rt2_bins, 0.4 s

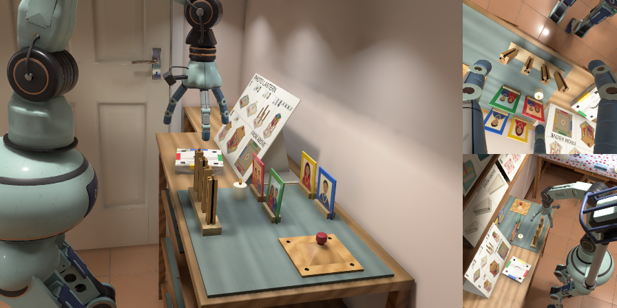R 330 -112 244, 0 0 -100, 0 100 0, 142, tips 0 -82 147, 71 41 147, -71 41 147. Base. Camera 161 -1048 533, 24 90 -35, 97 -23 6

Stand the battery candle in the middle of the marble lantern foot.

0 128 128 128 128 128 128 0 128 128 128 128 128 128 128 128 128 141 130 132
